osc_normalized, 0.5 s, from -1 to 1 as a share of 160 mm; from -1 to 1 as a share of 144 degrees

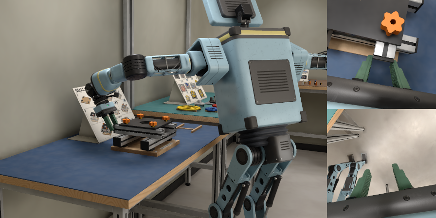R 301 -424 209, -1 -1 -100, 12 -99 0, 48. L 259 608 95, -40 -30 -86, -60 80 0, 39. Base. Camera -1526 1314 525, 86 -47 -17, -48 -88 1

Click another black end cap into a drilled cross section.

[0.000, 0.000, 0.000, 0.000, 0.000, 0.000, 0.13, 0.058, 0.039, 0.021, 0.000, 0.000, 0.000, 0.47, -0.003, -0.003, 0.000]
